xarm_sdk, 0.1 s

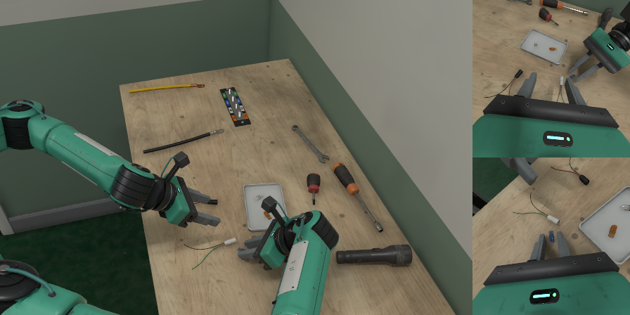R 518 -428 17, -4 72 -69, 100 6 0, 24. L 522 -326 93, 58 -47 -67, -63 -77 -1, 60. Camera -75 -743 944, 63 36 -69, 49 -87 -1
right.set_servo_cartesian([517.8, -428.2, 17.4, 179.7, -46.1, 93.8])
right.set_gripper_position(184)
left.set_servo_cartesian([522.0, -326.3, 93.3, -179.5, -47.8, -39.7])
left.set_gripper_position(460)

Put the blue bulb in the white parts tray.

right.set_servo_cartesian([518.6, -425.5, 17.6, 179.6, -39.9, 93.9])
left.set_servo_cartesian([535.0, -297.5, 118.9, -179.5, -47.7, -39.6])
